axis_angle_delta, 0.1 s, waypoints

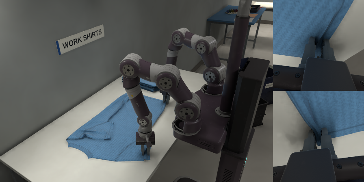R 381 -244 14, 6 0 -100, 100 0 6, 15. L 248 246 15, -1 0 -100, -84 -54 0, 17. Base. Camera -231 988 904, 50 -71 -50, -83 -56 -4

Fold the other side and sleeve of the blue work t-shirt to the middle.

right position: 0.1 0.0 -0.3; rotation: 0.12 0.98 -0.17 0.8; gripper: 1.2
left position: 0.1 0.0 -0.2; rotation: -0.22 -0.78 -0.58 0.6; gripper: 1.4
base: 0.0 0.0 0.0
